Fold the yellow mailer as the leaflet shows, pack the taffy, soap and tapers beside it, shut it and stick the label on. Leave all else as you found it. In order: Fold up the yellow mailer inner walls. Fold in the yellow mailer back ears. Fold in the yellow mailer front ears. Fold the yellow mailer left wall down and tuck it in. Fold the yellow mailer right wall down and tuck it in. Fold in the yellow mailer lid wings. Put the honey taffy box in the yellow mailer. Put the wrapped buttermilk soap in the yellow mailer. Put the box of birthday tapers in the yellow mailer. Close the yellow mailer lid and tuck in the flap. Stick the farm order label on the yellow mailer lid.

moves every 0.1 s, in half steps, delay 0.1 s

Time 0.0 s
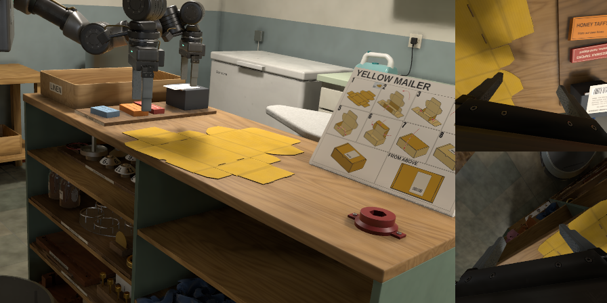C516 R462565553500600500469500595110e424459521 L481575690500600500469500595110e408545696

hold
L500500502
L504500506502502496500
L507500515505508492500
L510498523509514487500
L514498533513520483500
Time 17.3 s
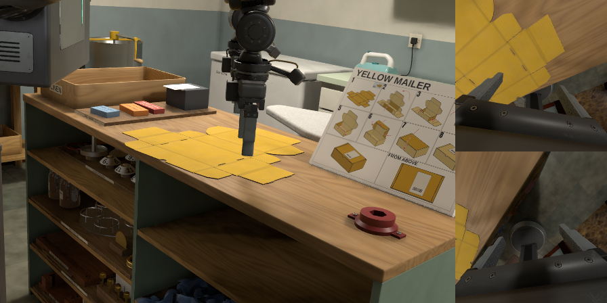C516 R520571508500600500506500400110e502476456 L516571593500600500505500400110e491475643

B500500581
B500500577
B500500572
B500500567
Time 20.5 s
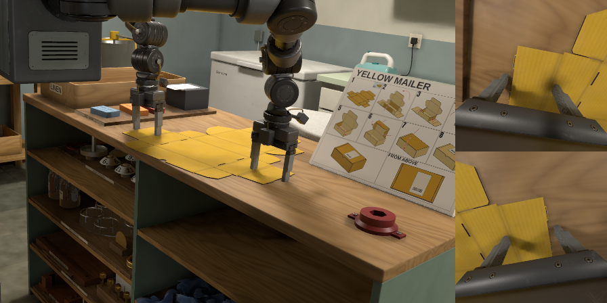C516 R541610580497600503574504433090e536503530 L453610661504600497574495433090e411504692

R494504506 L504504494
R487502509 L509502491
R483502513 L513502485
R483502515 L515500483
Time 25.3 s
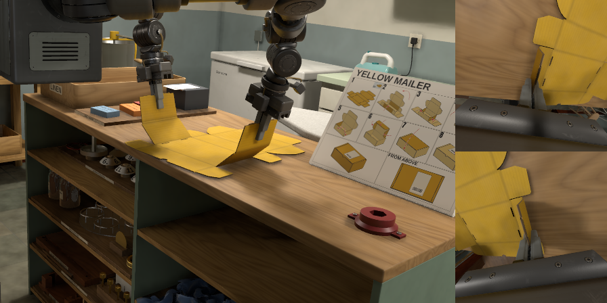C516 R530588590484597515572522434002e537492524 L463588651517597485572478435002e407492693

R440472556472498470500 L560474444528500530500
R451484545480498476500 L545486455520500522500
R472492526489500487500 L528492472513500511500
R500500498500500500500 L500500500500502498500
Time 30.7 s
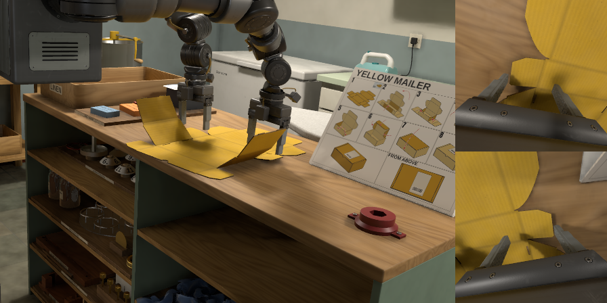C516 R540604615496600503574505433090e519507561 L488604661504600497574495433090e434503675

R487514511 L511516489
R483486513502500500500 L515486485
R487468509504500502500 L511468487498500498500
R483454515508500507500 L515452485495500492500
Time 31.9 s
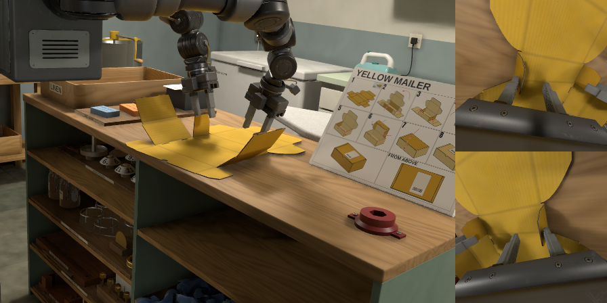C516 R531594623474594524569535437049e525505552 L498594653526594476569465437049e425502683

R479534516511500513474 L521532482489500487474
R485548513 L515548485
R491552507502500500486 L511554491498500498485
R498552502496500494500 L502552498506500506500
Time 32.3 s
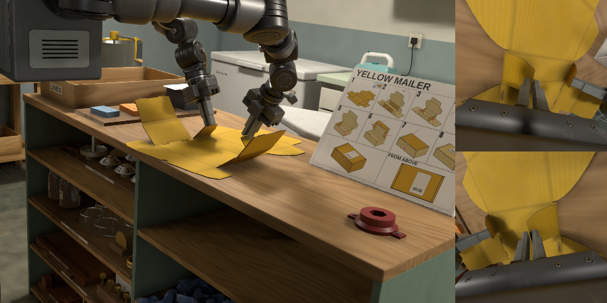C516 R526600628465588532566547441003e525514552 L502600649535588468565452441002e424512684

R506550494491500489500 L496550504509500511500
R504530498491500491500 L498528502509500509500
L496514502
hold
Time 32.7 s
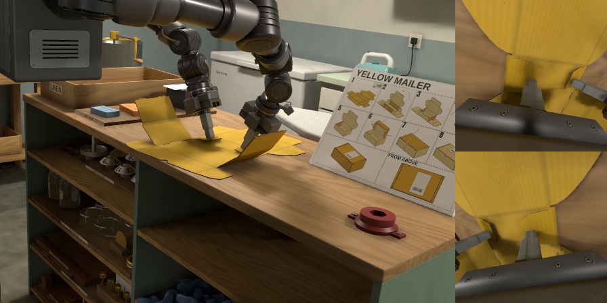C516 R527608627469591528568542439000e522516555 L502608649531591472567458439000e427514681

hold
R502464498 L498464502
R498424494 L494424500
R483404481 L483404483e482432521
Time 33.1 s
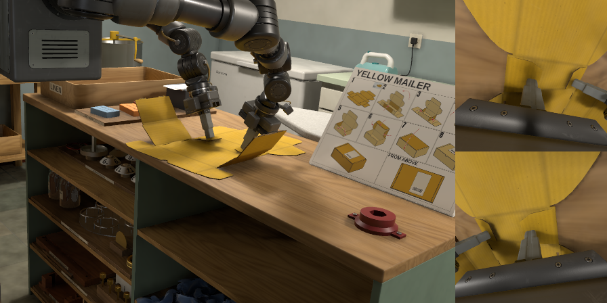C516 R527607627470591527568541439000e522515555 L502607649530591473568459439000e427513681

R463422455500500500510 L459422459500500502510
R447454432496500496509 L438454437504500506509
R440480417491500489529 L429480429509500511529
R434498409485500485500 L421498424515502517500e521474484
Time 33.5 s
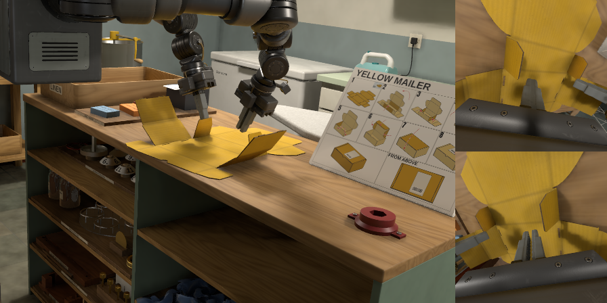C516 R521592620471592527568539438010e530505543 L495592643530592474568460438000e423503685

R436502409483500483540 L419502426517502519540e536470473
R443506404481500483534 L410508435517502519500e538474469
R453512398481500483540 L404512445517500519540e534486472
R464524393481500483527 L397522456516500521540e534500470
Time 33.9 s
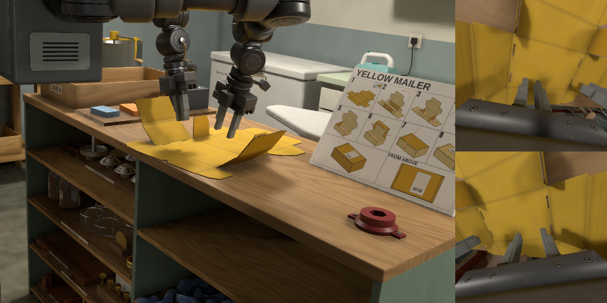C516 R509592603482597518571525435045e534501535 L480592629519597483571475435021e428498681

R476530396481500483531 L398530468517500519540e534504470
R499550408485500485500 L410550491515502517540e521524484
R517566427489500489500e505516488 L427566511511502513500e506544496
R519576455e505550484 L455576517e496558506
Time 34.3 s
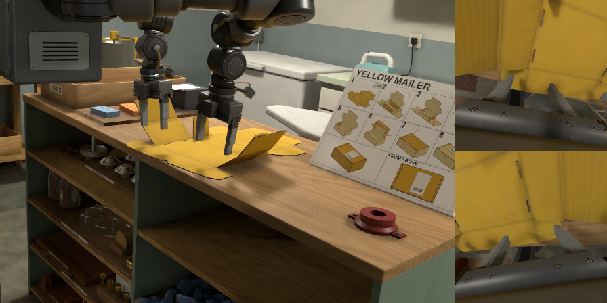C516 R505597583494600507573509433090e536501531 L460598623507600494573491432079e434499676

R511566485 L481568509
R496544502 L502544498
R487518511 L513516489
R487502511 L513502487
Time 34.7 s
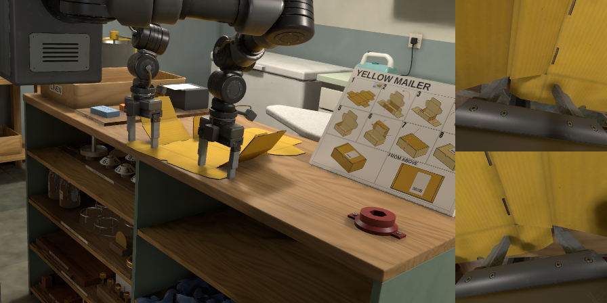C516 R507610577496600503573505432090e536509529 L455610625504600496573495432090e433509676

R489500507 L509498491
R494492506 L506490494
R493482508 L506480494
R491468509 L509468491496500496500
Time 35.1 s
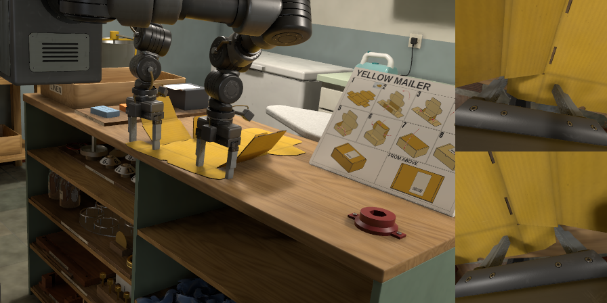C516 R506610578497600503574504432091e535510531 L456610624503600498573496432091e435509675

R487460511504500504500 L511460487
R483458515 L515458485496500496500
R483464515 L517464485
R498486502502500502500 L502486498
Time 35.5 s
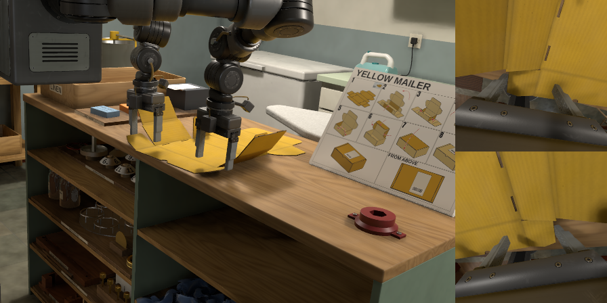C516 R505603579496600503573505432092e535505531 L457603623504600497573495432091e435504675

R513512487500500500500 L487512513498500500500
R521540482 L478540520
R515552487 L487550513500500500500
R500540500 L500540500
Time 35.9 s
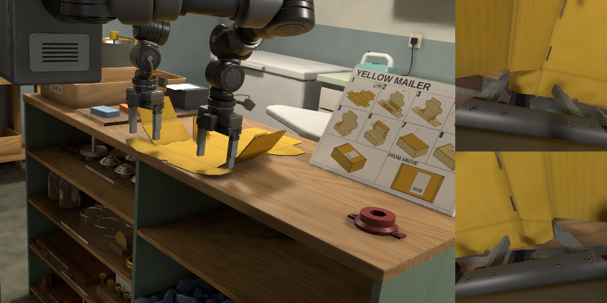C516 R506604577496600503573505432090e536506530 L455604625504600496573495432090e433505676

R487514511 L513514489
R485486515502500500500 L515486485498500498500
R487468511504500502500 L511468489496500496500e502472498
R483454515507500509500e505468488 L515454485493500491500
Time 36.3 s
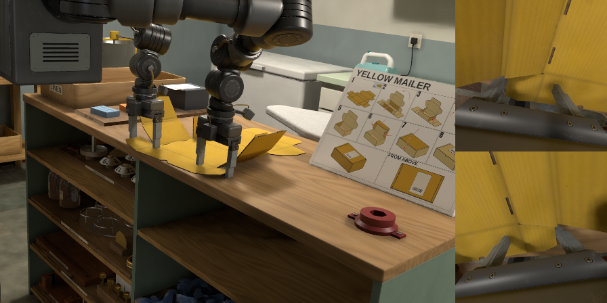C516 R506609578496600503573505432091e535509531 L456609624503600496573495432091e434509676

R478448520511500513494 L522450480491500489494
R474450524517500517500 L528448474485500483500
R470454528520500522477 L530454472480500478477
R472462526522500524500 L528462474476500476500
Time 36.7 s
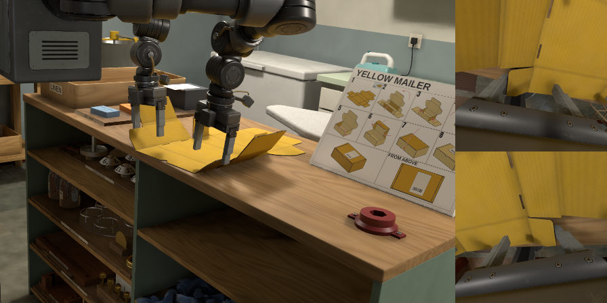C516 R502600581490599509573514433086e537504527 L459600621510599491573487433090e432502677

R472472526524500526476 L524472476476500474460
R474488522524500526500 L524488478476500474473
R476500522522500524474 L522502478478500476468
R478518520517500519500 L524520480483500481500
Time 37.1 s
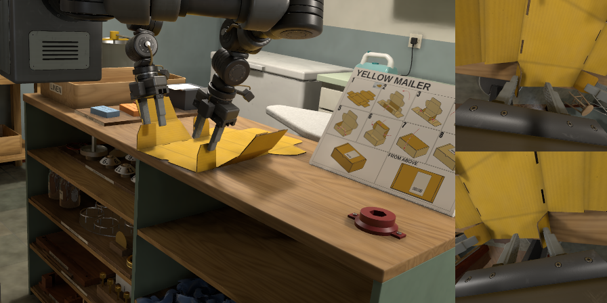C516 R497594586474594524569535436048e539507517 L464594616526594476569465437048e423505685

R481534519511500513475 L521534484491500487475
R485548513 L515546487494500494500
R491554507502500500485 L509552491498500498486
R498552502496500494500 L500554498506500506500
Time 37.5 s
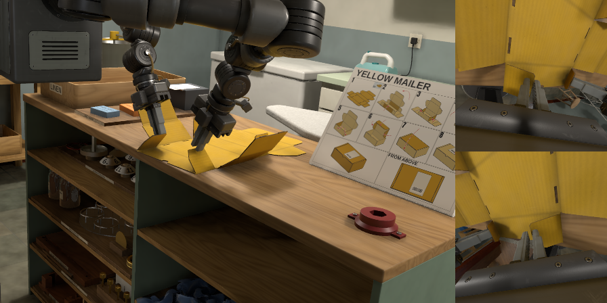C516 R493601590465588532565547440004e538517515 L469600612535588468565452440004e418518686

R502548496491500489500e494514532 L496550504509500511500e530514478
R504528498491500491500 L498528504507500509500
hold
L498506502502500502500
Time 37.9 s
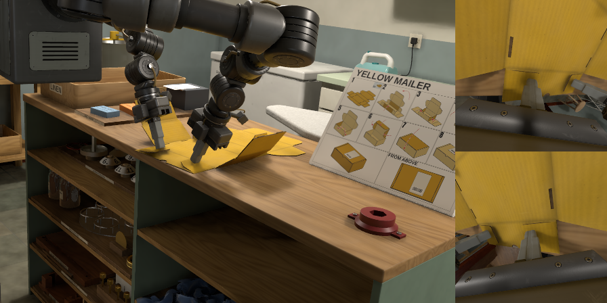C516 R493608590469591528567542438000e537518519 L469608612531591472567458438000e422520684

hold
hold
R502464498496512502500 L496480502504500504500
R504428502492528503513 L496454504506500506500
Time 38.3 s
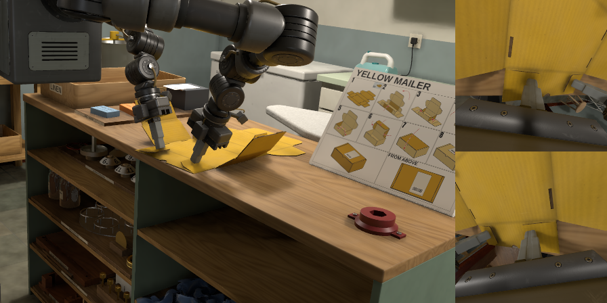C516 R493608590470591528567541438000e537518519 L469608612530591472567459438000e423519683

R509412521481556507500 L498434502507500509500
R513432537473582510533e495450542 L494434498507500509500
R520460560469598514500e485468569 L481446485507500509500
R523484572467602514532e478486577 L466464475507500509500
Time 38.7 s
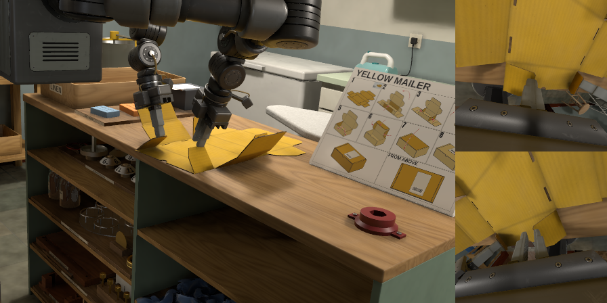C516 R495595593475593527541536416020e538510522 L468598613526593476569464437000e427509682

R524500578467602516500e469496588 L454484465507500509500
R521506576467602514526 L449500462507500509500
R505510575469602514500 L446510466507500509500
R487530565469596512508 L442524476507500509500
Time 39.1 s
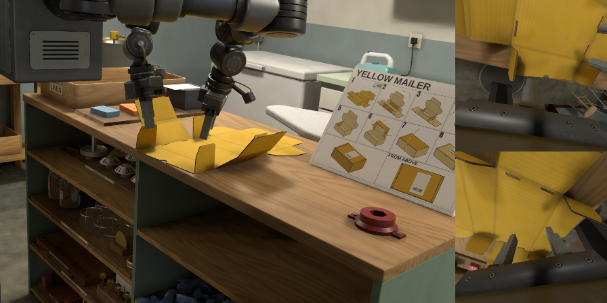C516 R500593607482596521474516405066e533508538 L460593607521596481571471435000e434503676

R478556555479568509500 L448532498508500507500
R477582536490534503500 L459542519507500509500e502526498
R485574519 L476554526507500509500e496536506
R496550506 L488556521505500508500e494538504
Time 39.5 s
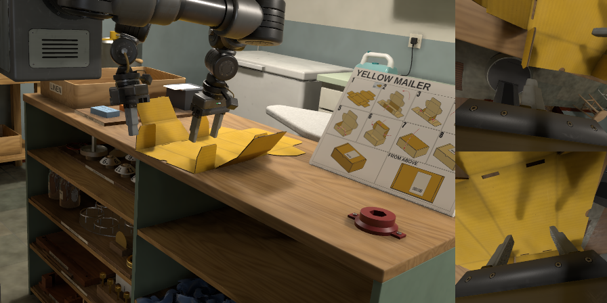C516 R496602618484598514433500426074e524516553 L450599606516598485572478434000e438507672

R502526500 L495538510504500504500
R500522498 L498518504
R498518500
R498520500
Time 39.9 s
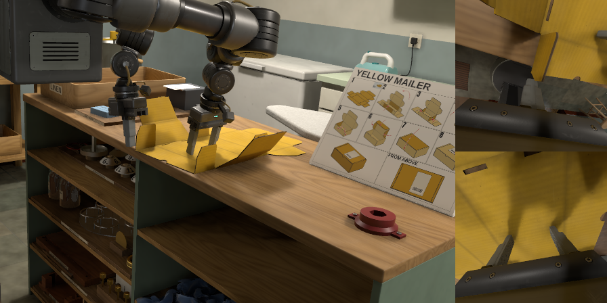C516 R496610619485598514432500426074e522521554 L449607608513598488573483433000e437512672

R498522500
L502500502
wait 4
L504500504
hold
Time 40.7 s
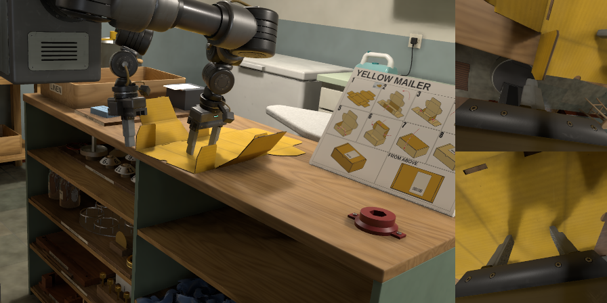C516 R496610619485598514432500426074e522521555 L448607608513598488573483433000e437512672

hold
hold
L507486511
L513472519500502500500
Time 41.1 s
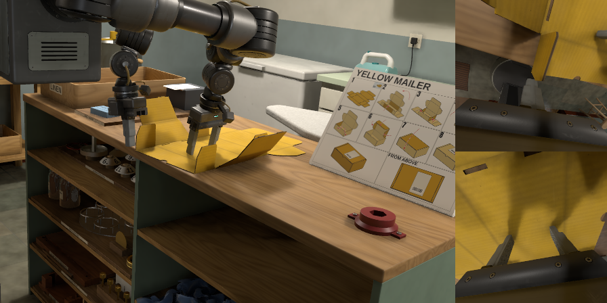C516 R496610619485598514432500426074e522521555 L449607609513598488573483433000e437512672

L518460525
L520456526
L528452530
L535456539
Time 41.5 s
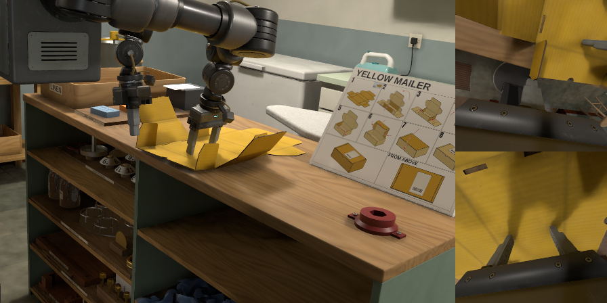C516 R496610619485598514432500426074e522521555 L451599612513598488572482433000e435505675

L545464549
L552474558
L556488562
L556502562e481490515
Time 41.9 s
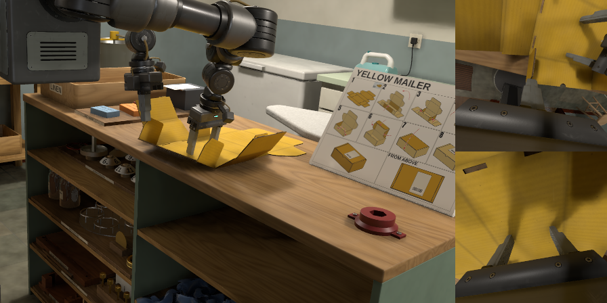C516 R496610619485598514432500427073e522521555 L458590620513598487572482433000e429497679

L552518560
L550522558502500502510
L558504562504500506508
L573480576509500509517
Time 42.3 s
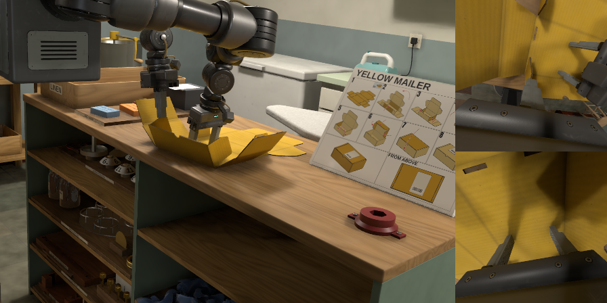C516 R496610619485598514432500427073e522521555 L468590630513598488572483433006e426495682

L584472586511500511500
L585480592511500511519
L585494596511498511500e545486457
L583504596511500511500e554494448
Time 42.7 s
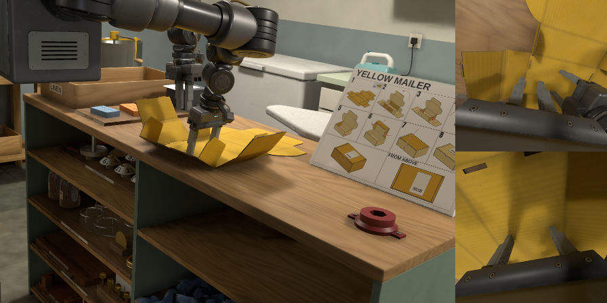C516 R496610619485598514432500427073e522521555 L483586646505600495573492432026e431491678

L580524590509500509500
L569546575
L543574545504500502500
L517584517502500500500
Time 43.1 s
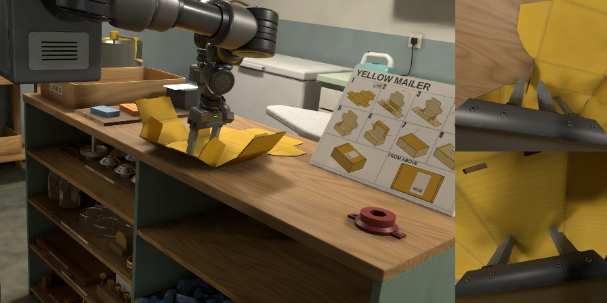C516 R496610619485598514432500427073e522521555 L497591661500600499573499432026e441494668

L502564500
L500530500
hold
L502502502500500500474
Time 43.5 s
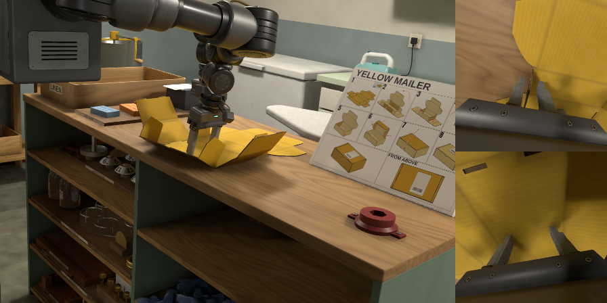C516 R496610619485598514432500427073e522521555 L498601662500600500573500432026e444502665

hold
L502504502
hold
hold
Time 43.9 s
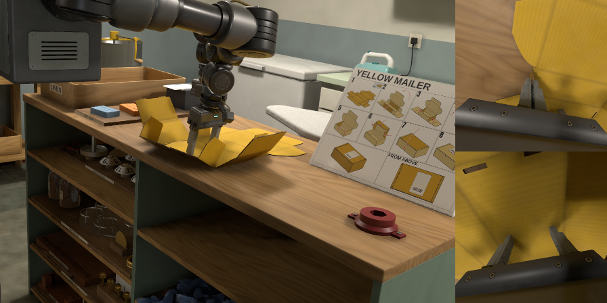C516 R496610619485598514432500427073e522521555 L498601662500600500573500432002e444502665

hold
L496496498504500496500
L489488491509500493500
L479478480515500489500
L470472470515500487500
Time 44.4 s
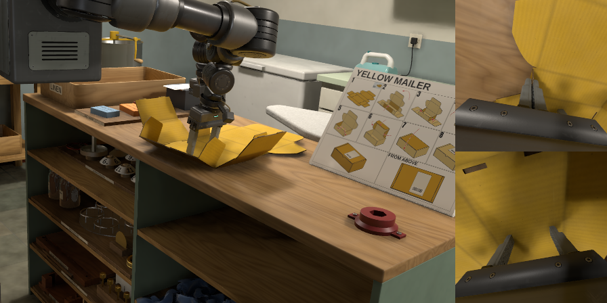C516 R496610619485598514432500426073e522521555 L497600661505600505573500432002e442501667

L463472459517500483500
L461478453517500481500
L460488449519502481500e498480500
R504522500 L460498447519504483500e513490485
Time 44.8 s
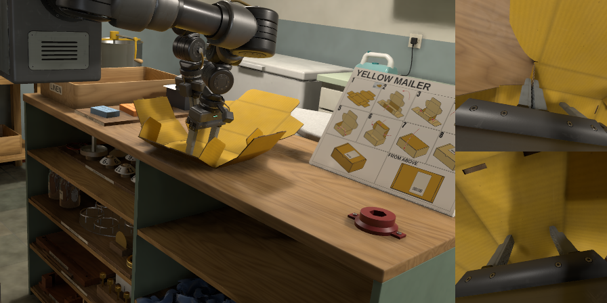C516 R495610619485598514433500426073e522521555 L490595655518596520574500433003e437496672

L460510447519504483500e524502474
L462520449517502485500e533516464
L467528457515504487500e537524459
L475532464513504491500
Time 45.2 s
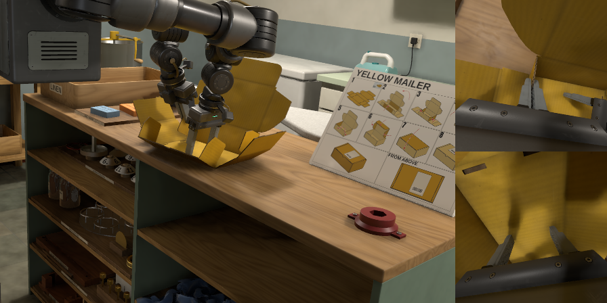C516 R495610619485598514433500425073e522521555 L483597647531589534574500433003e441496668

L484532475506502494500
L491528483502502498500
hold
L500516496
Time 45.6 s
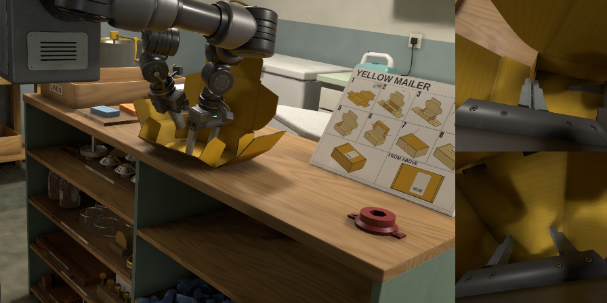C516 R495610619484598514433500425073e522521555 L480600643536584540574501432003e447501660

hold
hold
R507480490496504496500e506476498
R507440480495502490494e512446497
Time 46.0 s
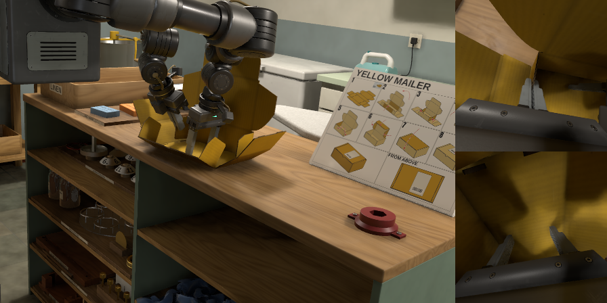C516 R495610619485598514433500426073e522521555 L480600643536585540574500432002e447501660

R508404475495502488500e517422493
R507396464495500488489e517406491
R512408445493500487500e518396479
R520426425491500487500e523400464
